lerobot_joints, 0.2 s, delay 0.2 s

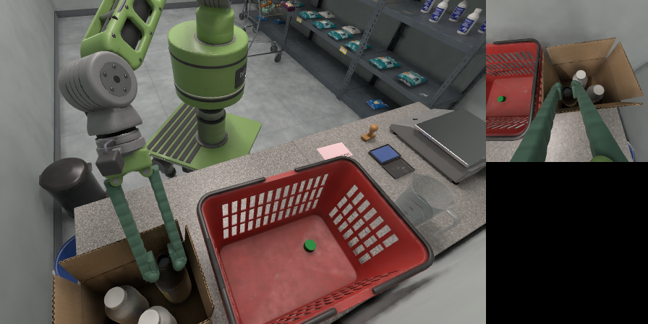R joints 79 62 48 28 44 -50, 348 -871 223, 40 -40 -82, -70 -71 0, 25. Torso joints 105. Camera 502 -974 696, -16 63 -76, 94 33 8
{"j1.pos": 78.7, "j2.pos": 61.8, "j3.pos": 48.4, "j4.pos": 27.6, "j5.pos": 43.6, "j6.pos": -49.9, "grip.pos": 18, "t1.pos": 105.0}

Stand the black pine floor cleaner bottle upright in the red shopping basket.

{"j1.pos": 78.8, "j2.pos": 61.8, "j3.pos": 48.9, "j4.pos": 27.9, "j5.pos": 43.2, "j6.pos": -50.4, "grip.pos": 0, "t1.pos": 119.7}
